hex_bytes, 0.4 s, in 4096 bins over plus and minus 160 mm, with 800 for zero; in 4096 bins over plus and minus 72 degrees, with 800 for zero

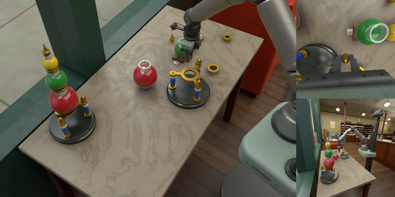R 161 1001 1074, 0 100 0, 47 0 88, 24. Base. Camera 1085, -2 77 64, 100 3 0

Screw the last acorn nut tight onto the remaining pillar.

83D4BF4A27FF800692FFF800800800
